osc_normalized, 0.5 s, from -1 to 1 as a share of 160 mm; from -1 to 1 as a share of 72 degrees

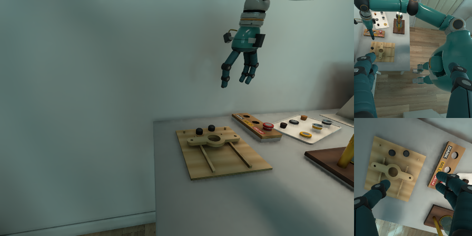R 638 -272 973, 15 2 -99, 41 -91 4, 83, tips 0 -51 146, 12 49 147, -12 50 146. L 380 85 1381, -16 -67 -72, -98 5 17, 126, tips 0 75 145, 12 -74 147, -12 -74 147. Base. Head -9 24. Camera 199 -14 1051, 90 -14 -41, -15 -99 0

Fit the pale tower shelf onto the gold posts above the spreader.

[-0.114, 0.223, -0.321, -0.026, 0.067, 0.253, -0.33, 0.000, 0.000, 0.000, 0.000, 0.000, 0.000, 0.000, 0.000, 0.000, 0.000, 0.000, 0.000, 0.000, 0.000, 0.000, -1.00, 0.000, 0.000, 0.000, 0.000, 0.000, 0.000, 0.000, 0.000, 0.000, 0.000, 0.000, 0.000, 0.000, 0.000]
